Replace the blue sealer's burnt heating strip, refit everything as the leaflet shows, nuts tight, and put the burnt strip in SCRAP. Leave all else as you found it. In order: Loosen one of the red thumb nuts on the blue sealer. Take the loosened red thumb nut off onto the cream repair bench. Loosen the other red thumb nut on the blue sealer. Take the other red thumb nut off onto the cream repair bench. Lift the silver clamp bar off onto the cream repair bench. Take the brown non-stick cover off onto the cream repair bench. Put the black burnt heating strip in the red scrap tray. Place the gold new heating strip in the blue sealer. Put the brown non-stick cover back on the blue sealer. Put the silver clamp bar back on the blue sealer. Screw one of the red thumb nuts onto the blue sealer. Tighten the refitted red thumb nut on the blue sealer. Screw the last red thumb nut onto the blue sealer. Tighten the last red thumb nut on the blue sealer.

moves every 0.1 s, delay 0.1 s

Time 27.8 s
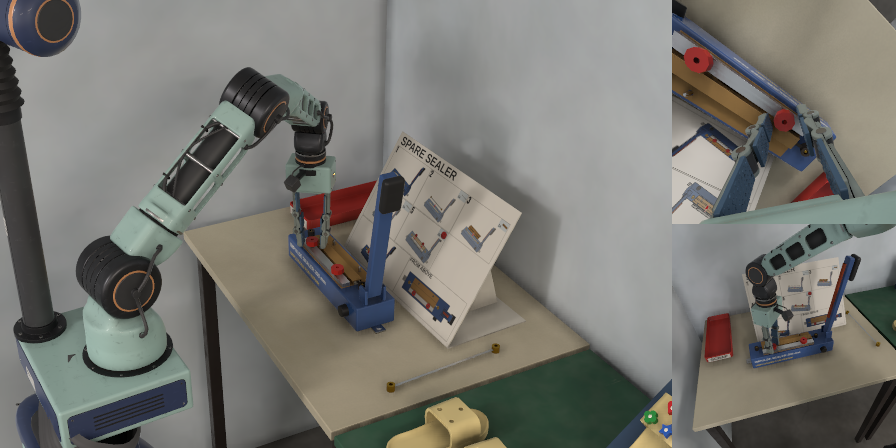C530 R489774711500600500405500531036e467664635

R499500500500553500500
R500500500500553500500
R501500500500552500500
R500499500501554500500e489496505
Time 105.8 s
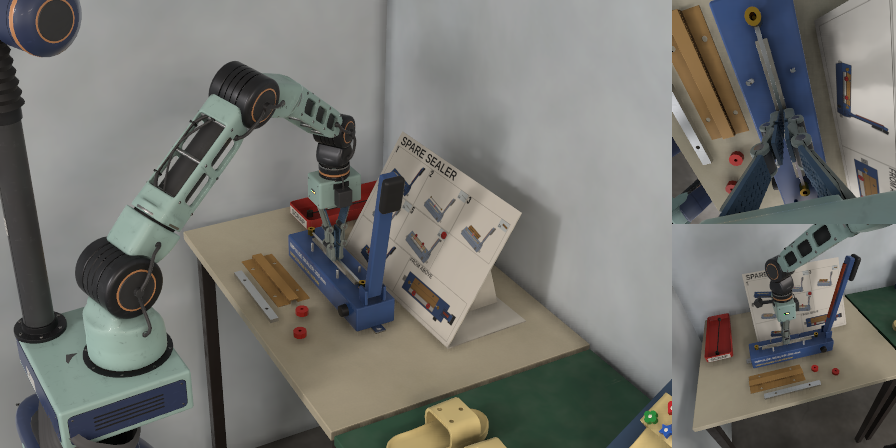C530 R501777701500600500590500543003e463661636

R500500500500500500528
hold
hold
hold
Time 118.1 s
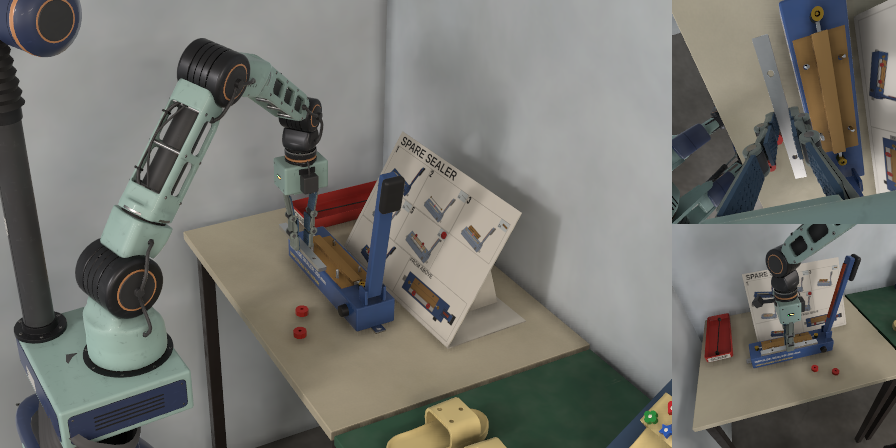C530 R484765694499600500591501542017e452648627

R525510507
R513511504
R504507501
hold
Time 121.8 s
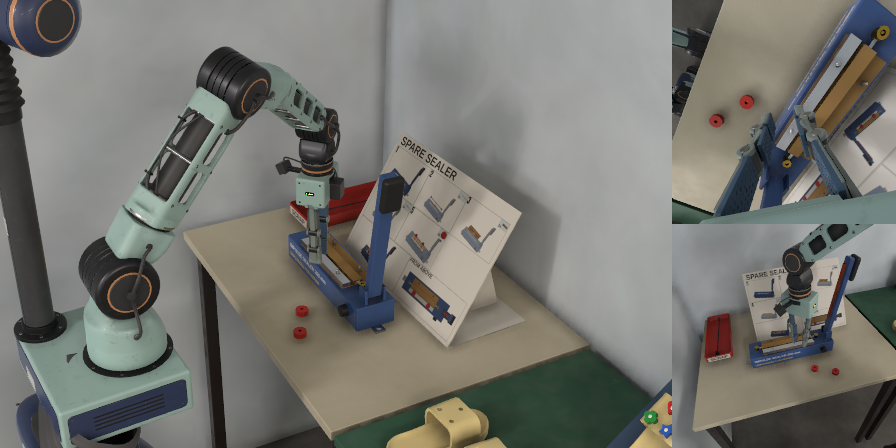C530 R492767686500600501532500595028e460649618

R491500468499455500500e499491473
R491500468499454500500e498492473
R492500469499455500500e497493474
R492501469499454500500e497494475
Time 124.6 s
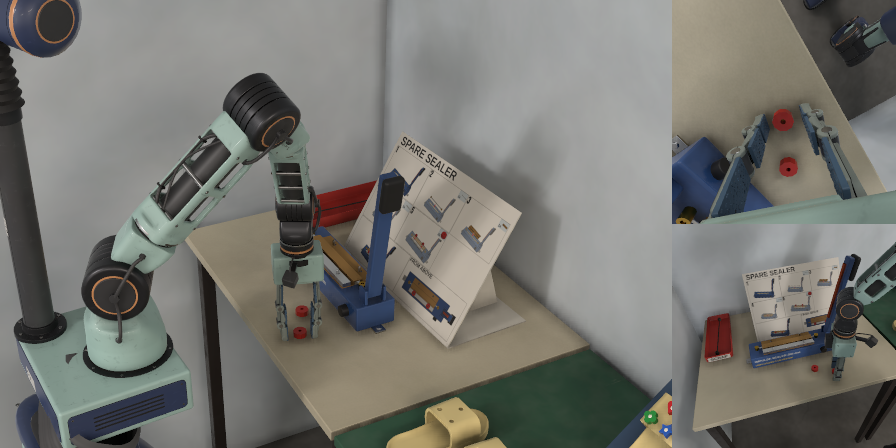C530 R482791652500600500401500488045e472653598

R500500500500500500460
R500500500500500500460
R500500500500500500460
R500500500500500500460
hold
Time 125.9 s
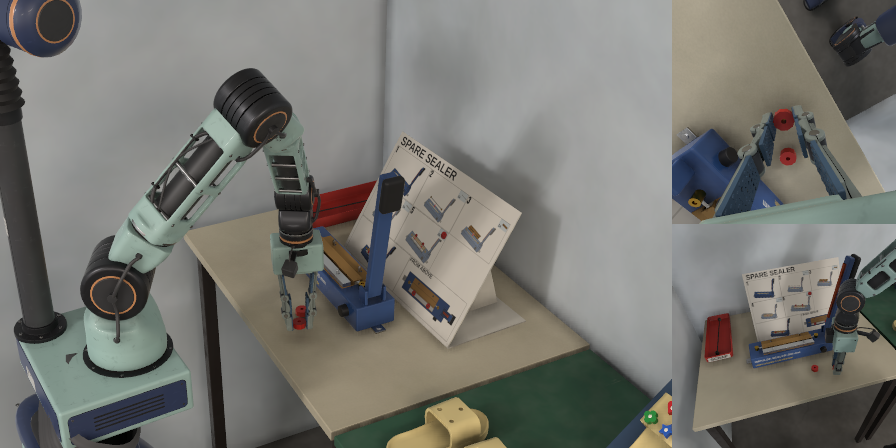C530 R482784652501600500401501487025e468649594

R499457513499476501500
R500472520499464501500
R500488524499457500500e522515499
R502498524500454500500
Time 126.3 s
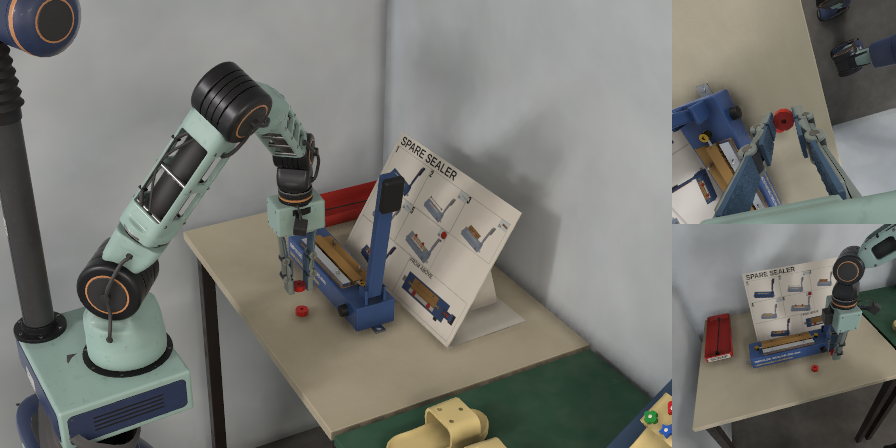C530 R482766657500600500411500455025e463645588

R504500523500453500500
R505500522500453500500
R507500521500453499500
R510500520500454499500e524526505
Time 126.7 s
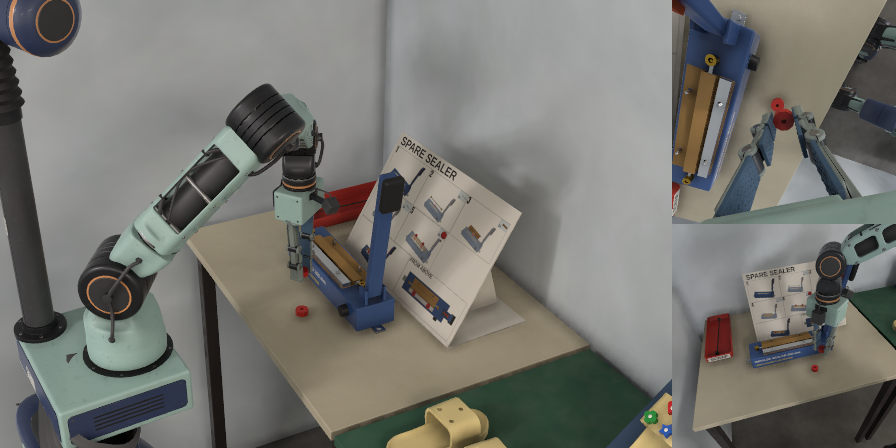C530 R484765667499600500462499408025e475655590

R512500518500454500500
R513501517500453500500
R515501516501453500500
R517500514500454499500
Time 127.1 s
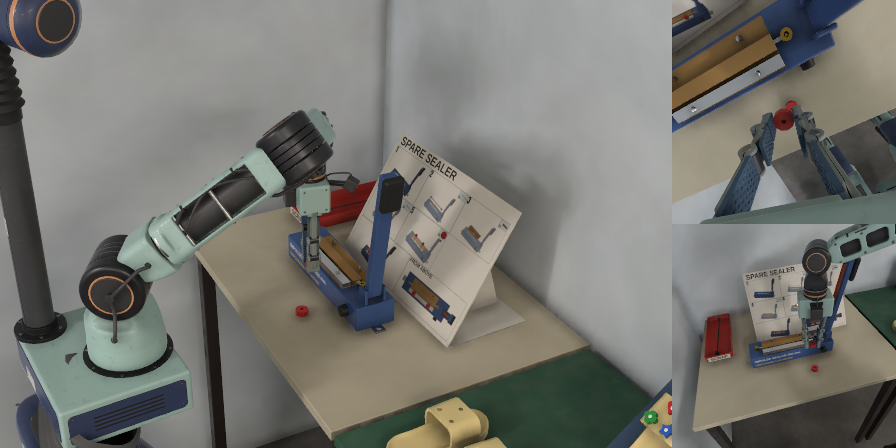C530 R488765675499600500523500403025e485666593

R519500513500454499500e515525506
R519501512500456499500e515526506
R519504510500460500500
R515508508500469500500
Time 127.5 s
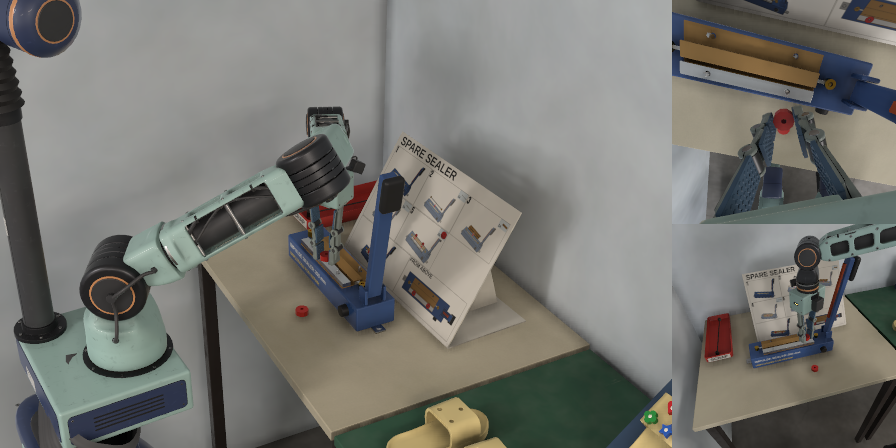C530 R497765681500600500585500448025e492678596

R509513505500480499500
R504512502501490499500
R501507500
hold
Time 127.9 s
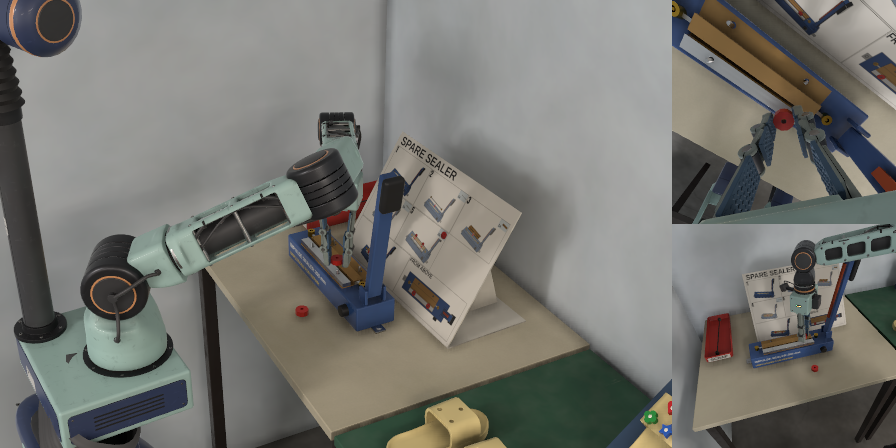C530 R501770684500600500598500479025e495683598

hold
hold
R500502501
R501505501
R501506501
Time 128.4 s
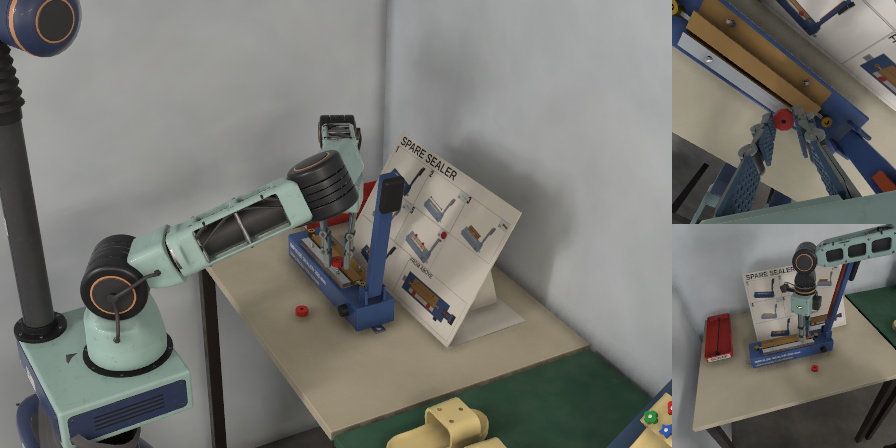C530 R502771684500600500598500479025e495684598

R500505500
R499505499
R499505498
R499506498
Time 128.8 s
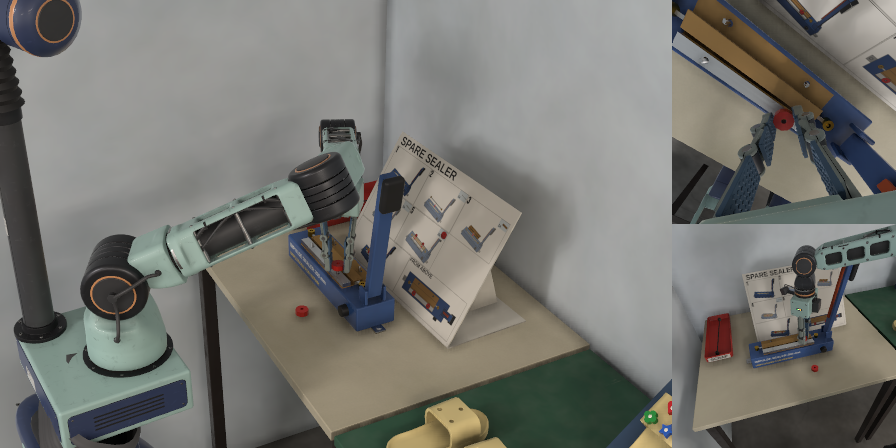C530 R502773684500600501598500479025e495685598

R499508499
hold
hold
R499503499
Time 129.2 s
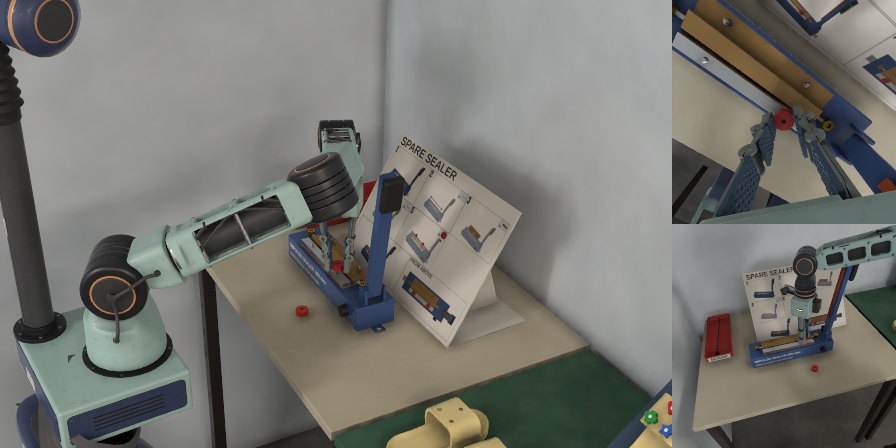C530 R502773684500600501598500479025e495685598

R499499499
R500498499
hold
R500501500
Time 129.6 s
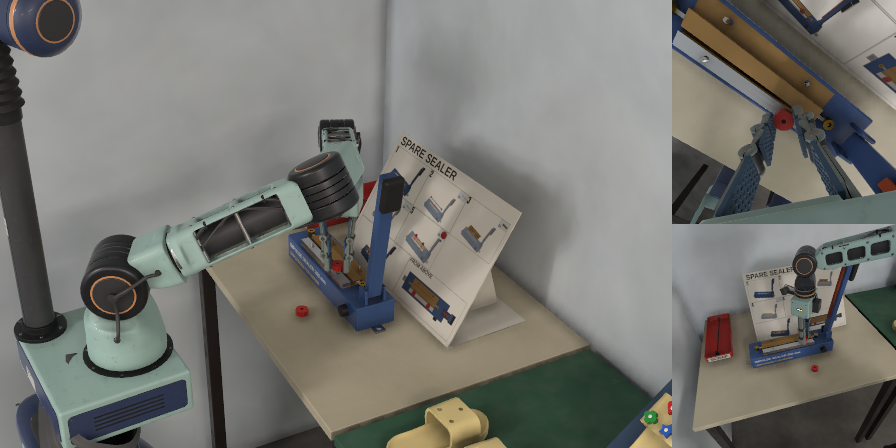C530 R502772684500600500598500479025e495684598

R500503500
R500505500
R500506500
R500506500
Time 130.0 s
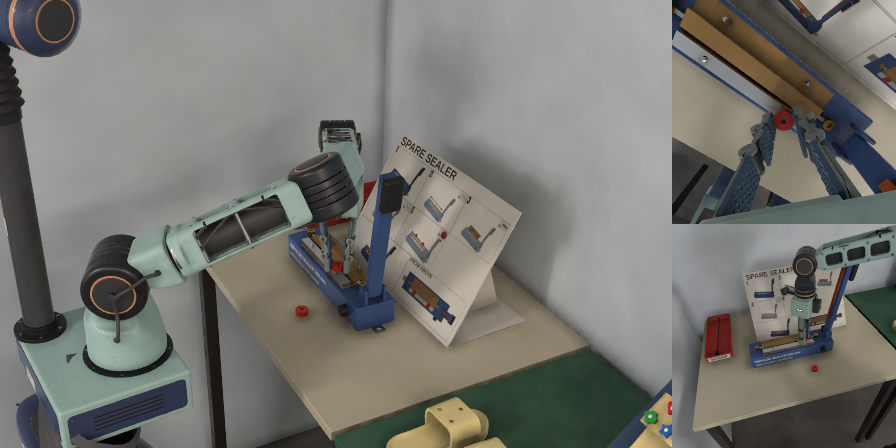C530 R502773684500600501598501479025e495685598

hold
hold
R501503500500523500500e499498502
R501503500500546500500
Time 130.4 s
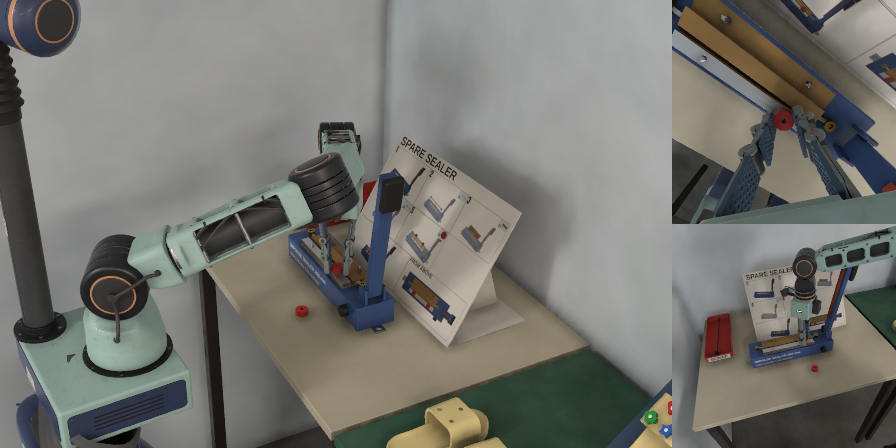C530 R501774684500600500597500475025e495685598

R501503500500553500500
R501502500500554500500e493488505
R501502500500554500500
R501502500500554500500
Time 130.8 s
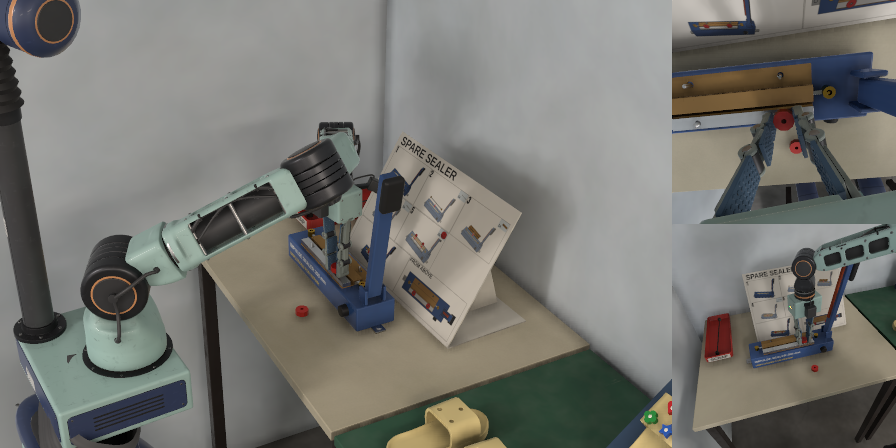C530 R501774684500600500549500413025e493680600

R501502500500554500500
R501502499500554500500e492487505
R501502499501555500500
R501502499501554500500
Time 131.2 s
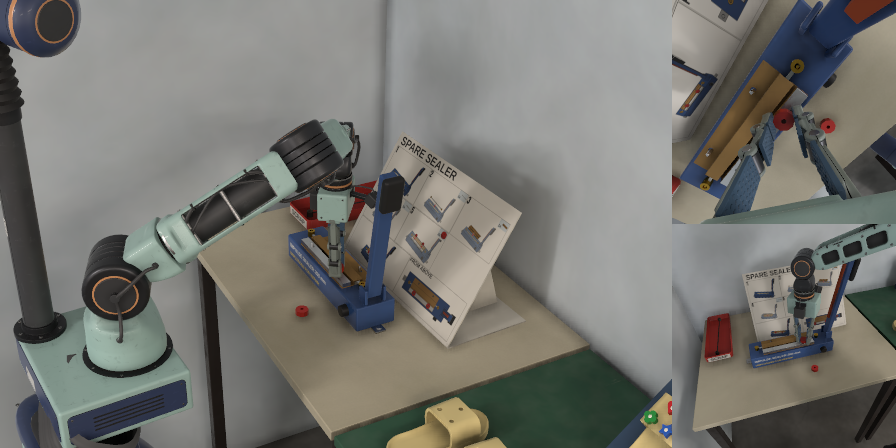C530 R501774684500600500471500404025e489673603

R501502499500554500500
R501502499500554501500e489488508
R501502499500555500500
R501502499500554500500
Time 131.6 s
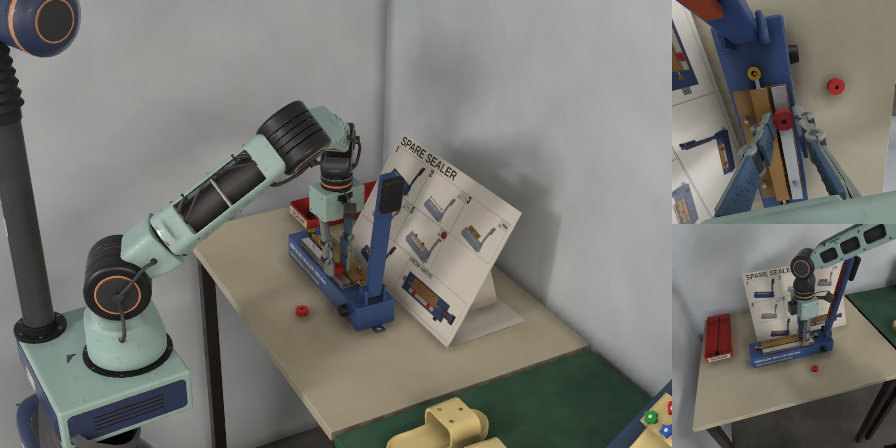C530 R502774684500600501410500456025e484667606

R501502499500554500500e489489509
R500502498500554500500
R500502498500554501500
R500502499500554501500
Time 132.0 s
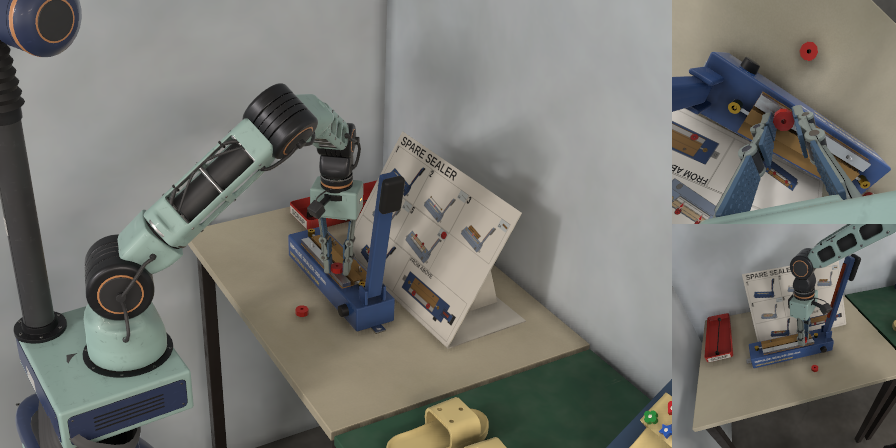C530 R502774684500600501407500535025e478662610

R500502499500554501500e488492511
R499502499500554500500
R499502499500554500500
R499502499500554501500e489494510
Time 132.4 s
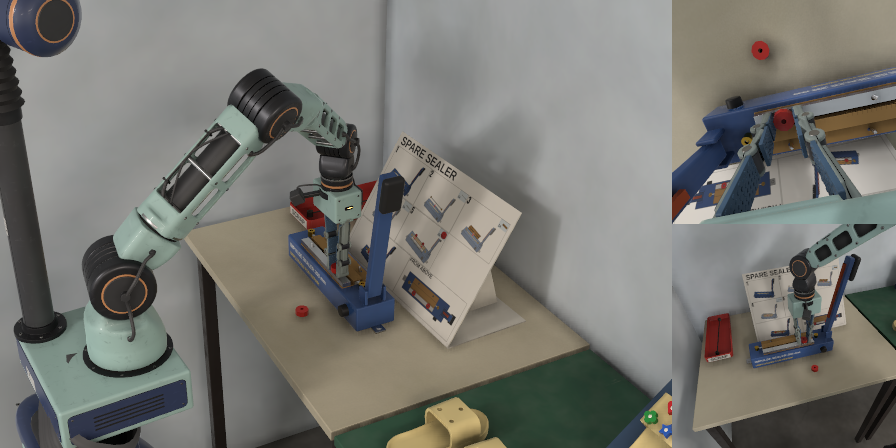C530 R502774684500600500462500593025e472657615

R499502499500554501500
R499502499500554501500
R499502499500554500500
R499502499500553500500e488496509
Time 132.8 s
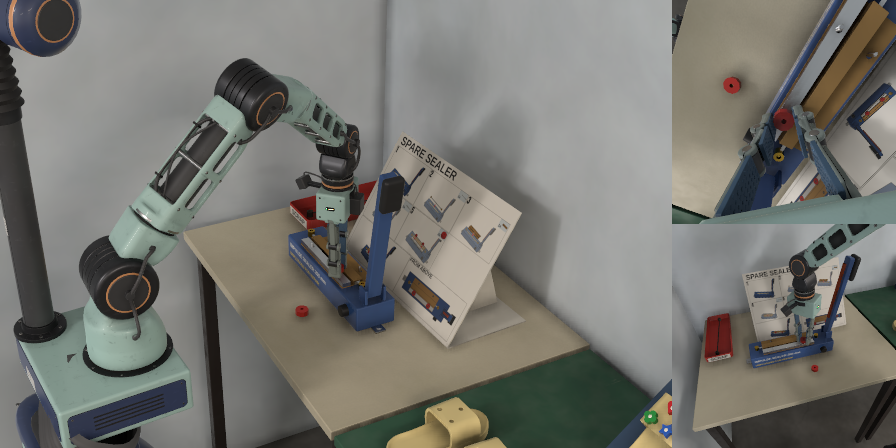C530 R502774684500600500542500591025e467655620

R499502500500554500500
R499502500500554500500
R499502500500554500500
R499502500501554500500
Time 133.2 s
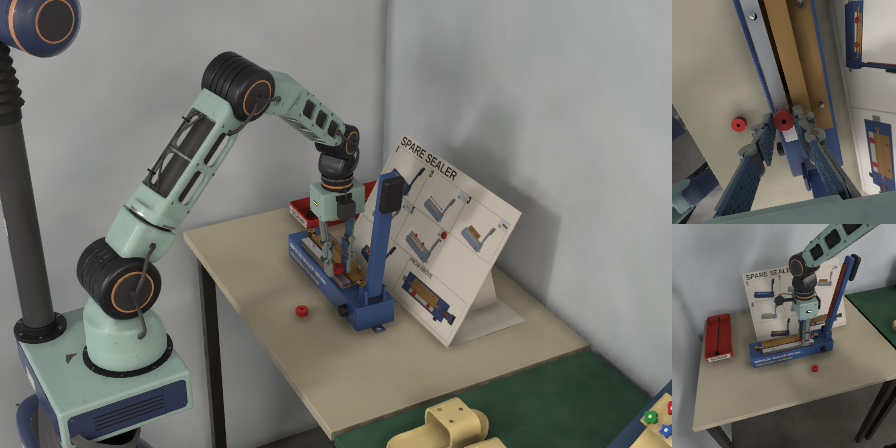C530 R502774684500600500595500532025e461653625

R499502500501554500500e490498509
R499501500500550500500e486499513
R499497500500531500500
R499493500500511500500e490497505
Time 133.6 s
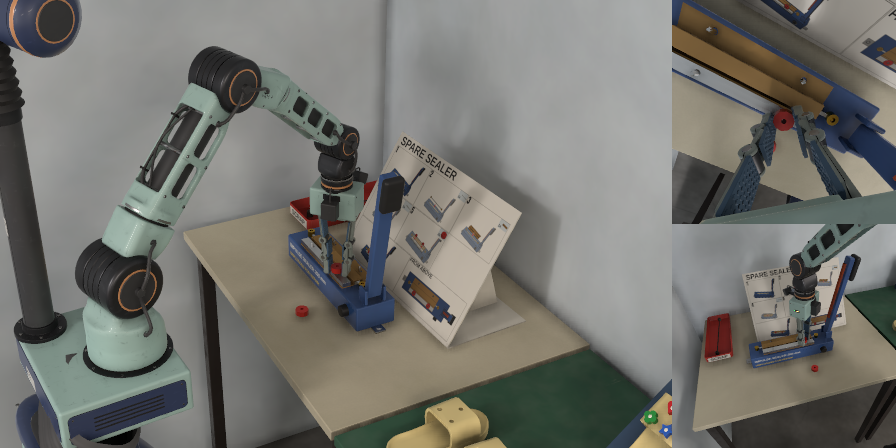C530 R502774684500600500591500459025e456652630

R499492500e493497503
hold
hold
R499492500500500500511
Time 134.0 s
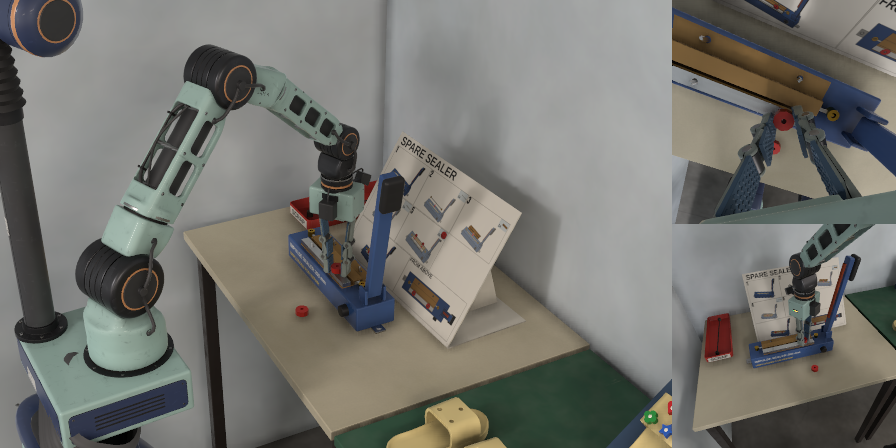C530 R502774684500600500589500454025e453652632

hold
R500492500
hold
R501503501
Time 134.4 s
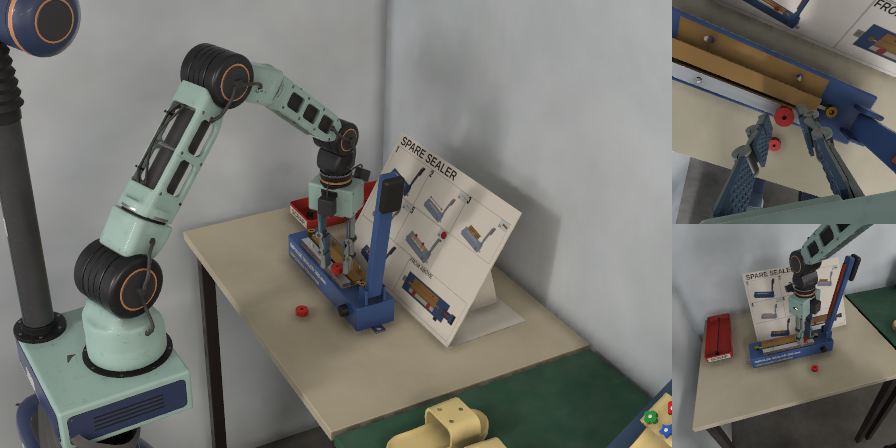C530 R502772684500600500589500454036e453651631

R501506501
R501506501500487500500
R500504500500466500500
R500501499500452500500
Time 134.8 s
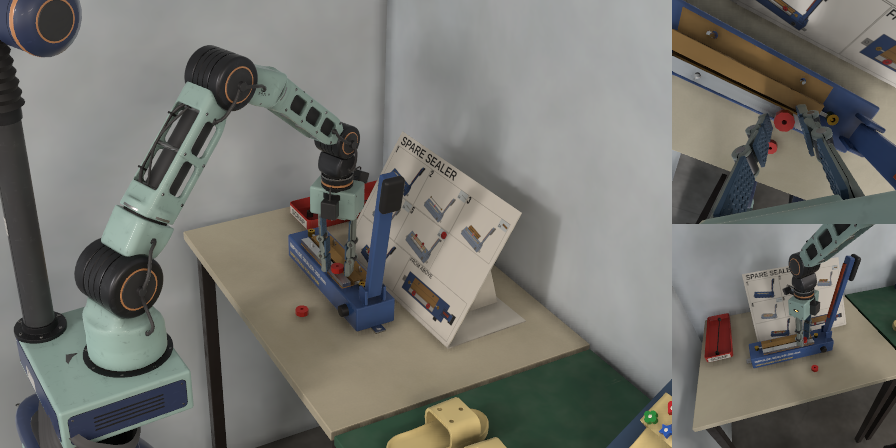C530 R502774684500600500595500469036e454652632

R500500500500447500500
R500500500500446500500
R500500500500447500500e513502488
R500500500500446500500
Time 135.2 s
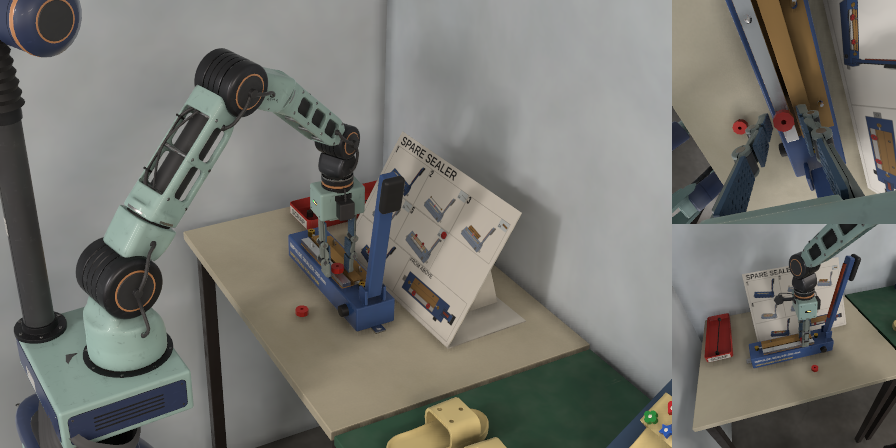C530 R502774684500600500589500547036e458652628

R501500500500447500500
R500500500500447500500
R500500500500447500500e513504488
R500500500500446499500
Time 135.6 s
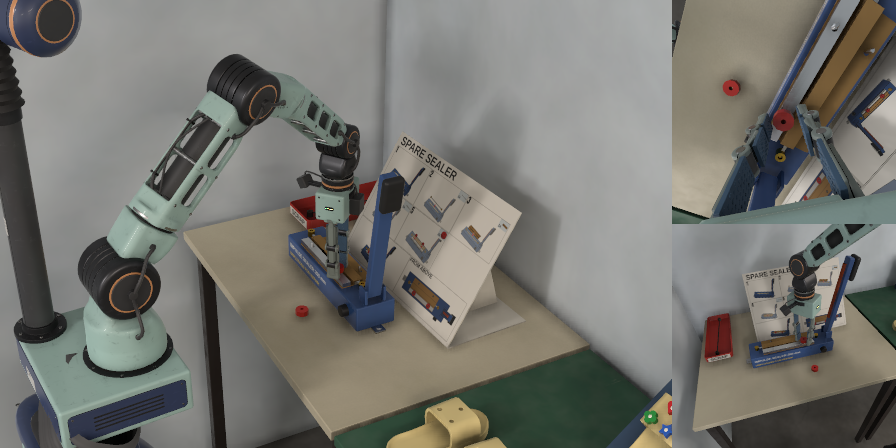C530 R502774684500600500537500593036e464654623

R500500500500447499500
R500500500499447500500e514507489
R501500500499447500500
R501500500500447500500
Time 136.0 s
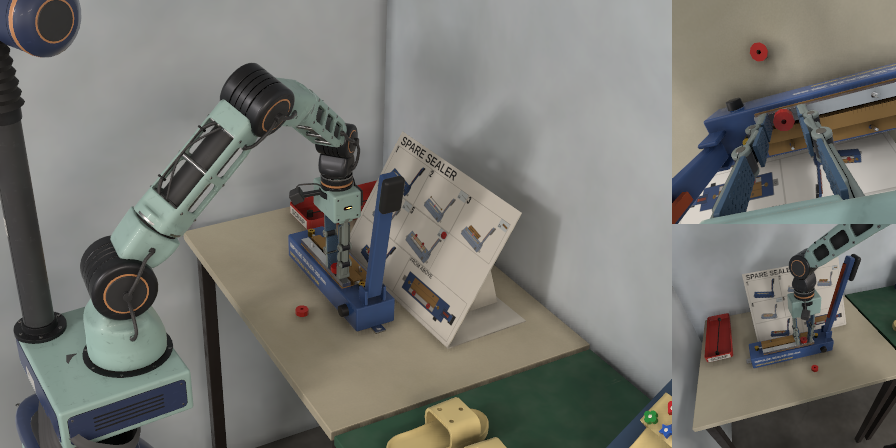C530 R502774684500600500457500590036e469656618

R499500500500447500500
R500500500500447500500e515510488
R500500500499447500500
R501500500500447500500
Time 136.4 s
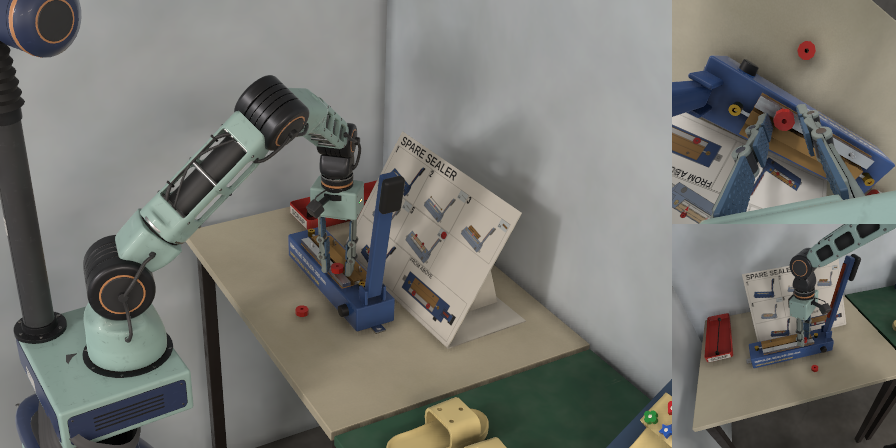C530 R502774684500600500402500520036e475659613

R500500500500447500500
R500501500500446500500e515513489
R500501500499447500500
R500500500500447499500
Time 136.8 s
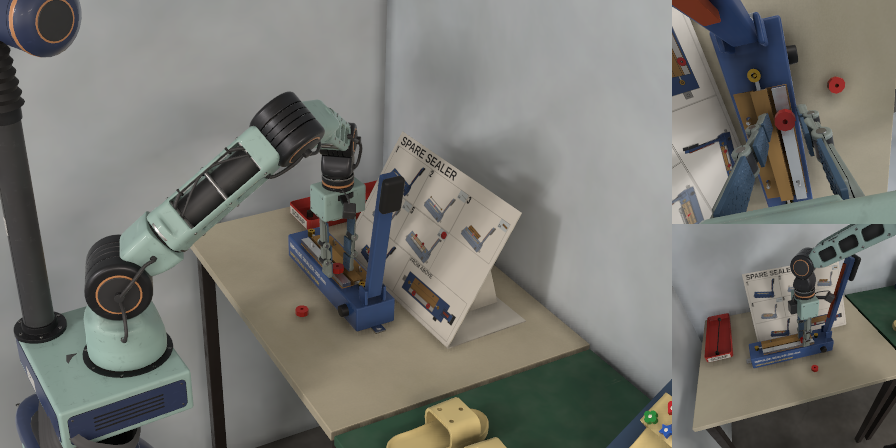C530 R502774684499600500418500443036e481664608

R500500500500446499500e512513490
R500500499499448500500
R500500500500447500500
R500500501500447500500e511515492
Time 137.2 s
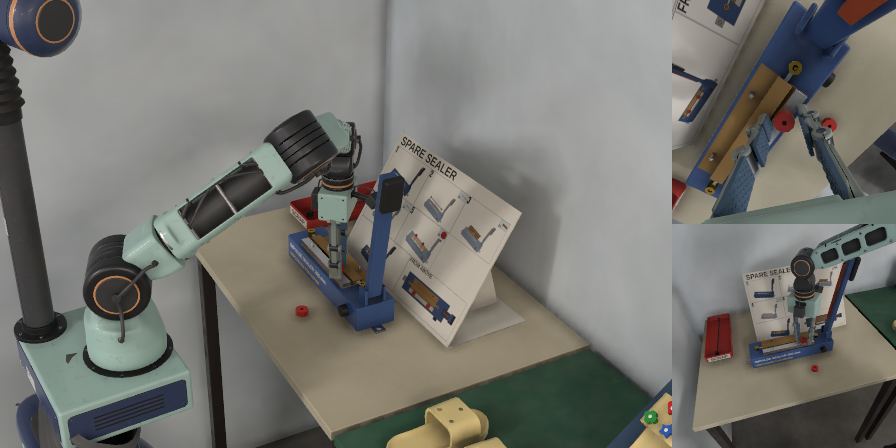C530 R502774684500600500476500403036e486670604

R500500500500447500500
R500501500500446500500
R500500500500447499500e510515494
R500500500499448499500
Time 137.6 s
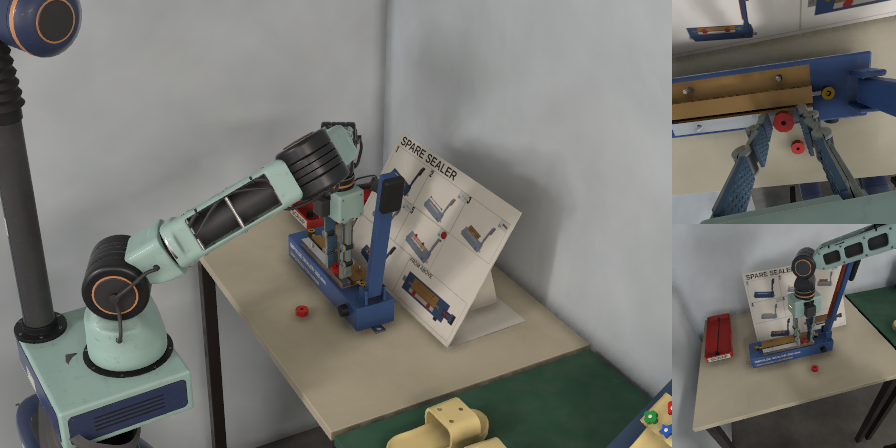C530 R502774684500600500563500422036e491676601

R500501500499447500500
R500501500500459500500e506513496
R500500500500481500500
R500500500500496500500
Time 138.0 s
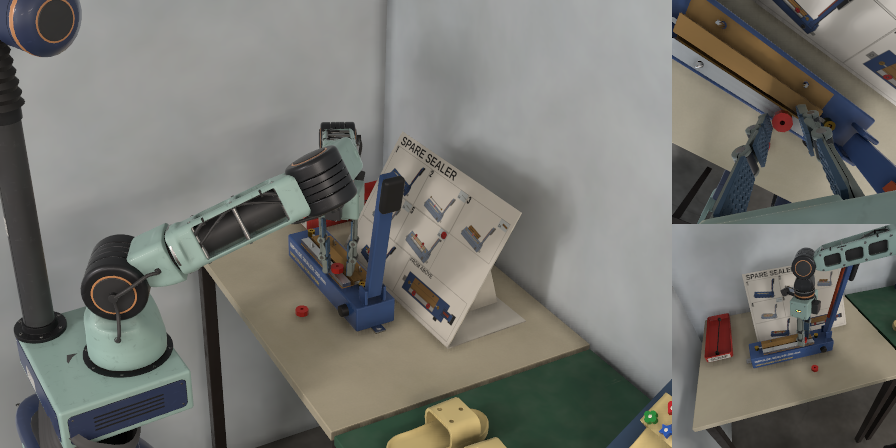C530 R502774684500600500597500475036e494683599

hold
R500500499500500500500
hold
hold
